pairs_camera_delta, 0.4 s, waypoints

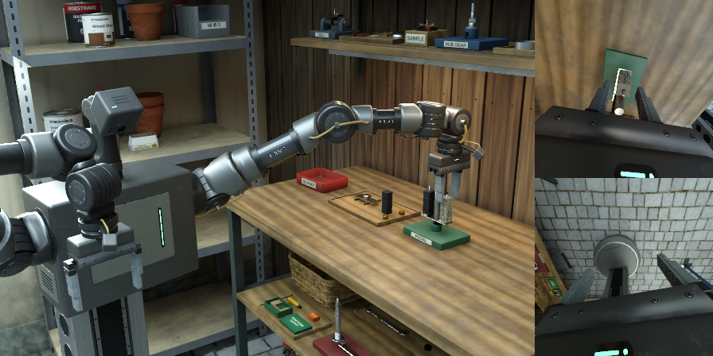R -298 214 1090, 4 95 30, -76 23 -61, 110. L 486 47 1573, 4 95 31, -88 18 -45, 43. Base. Camera 679, -4 -95 -30

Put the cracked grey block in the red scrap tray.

R: position x=+0 y=+0 z=+0 | L: position x=+2 y=+50 z=+16 rotation rx=-0.2 ry=+0.1 rz=-0.2 | base forward=+0 left=+0 turn_left=+0.0
